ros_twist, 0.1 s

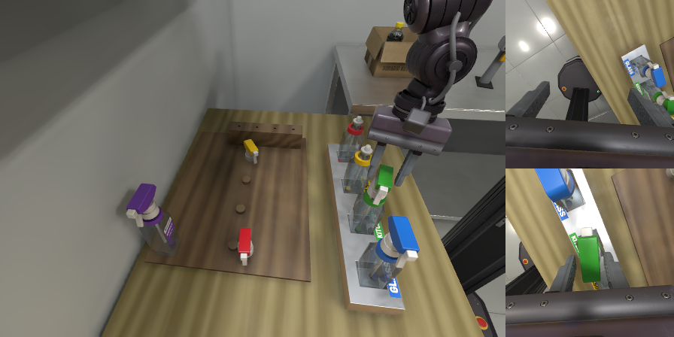R 311 -325 209, 17 5 -98, 28 -96 0, 37. L 441 -51 385, 0 0 -100, 0 -100 0, 110. Base. Camera 723 -284 562, -52 -49 -70, -67 74 -2

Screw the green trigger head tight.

right_twist: {linear: {x: 0.000, y: 0.000, z: 0.000}, angular: {x: 0.00, y: 0.00, z: 0.00}}
right_gripper: {position: 0.003}
left_twist: {linear: {x: 0.000, y: 0.000, z: 0.000}, angular: {x: 0.00, y: 0.00, z: 0.00}}
left_gripper: {position: 0.110}
cmd_vel: {linear: {x: 0.000, y: 0.000}, angular: {z: 0.00}}
